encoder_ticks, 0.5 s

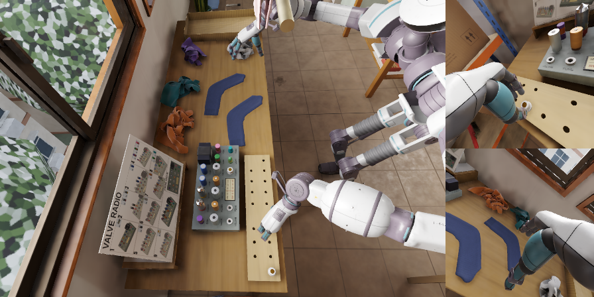R joints 87 58 -39 119 -123 92 -135, 709 -295 1051, 0 0 -100, 100 0 0, 119, tips 21 -14 152, 30 130 154, 6 130 155. L joints 137 75 -123 112 49 -73 97, 690 517 870, 1 0 -100, -66 -75 0, 34, tips 21 -31 153, 34 -85 155, 9 -86 154. Torso joints 397. Base. Camera 817 735 1867, 4 -51 -86, -100 4 -7
3041,2709,1607,3404,647,3098,509,119,21,-14,152,30,130,154,6,130,155,3605,2897,650,3320,2604,1218,3148,34,21,-31,153,34,-85,155,9,-86,154,397,0,0,2048

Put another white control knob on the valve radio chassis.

3041,2708,1607,3404,646,3098,509,119,21,-14,152,30,130,154,6,130,155,3590,2893,649,3316,2594,1225,3160,34,21,-31,153,34,-85,155,9,-85,154,397,0,0,2048
